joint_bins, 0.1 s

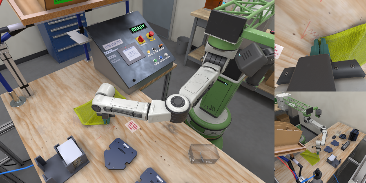R joints -12 83 91 70 -83 -82 -103, 860 -271 934, 6 -6 -100, 69 -71 9, 7. Torso joints 427. Camera 1117 239 1701, -50 -52 -70, -73 69 1

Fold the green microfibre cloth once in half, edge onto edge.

129 128 128 126 128 128 129 17 128
